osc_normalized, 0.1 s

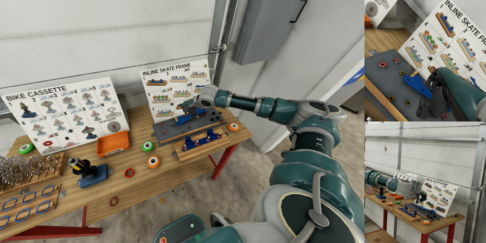R 558 -252 74, 0 0 -100, 98 22 1, 22, tips 16 19 107, 17 70 108, 6 43 74, -10 40 66, -21 39 60. Base. Head -23 48. Camera 126 -35 566, 62 -26 -74, -39 -92 0

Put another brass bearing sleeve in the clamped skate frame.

[0.005, 0.034, 0.001, 0.000, 0.000, 0.000, 0.76, 0.004, 0.027, 0.000, 0.003, -0.022, -0.001, 0.000, 0.000, 0.000, 0.000, 0.000, 0.000, 0.000, 0.000, 0.000, 0.000, 0.000, 0.000, 0.000, 0.000]
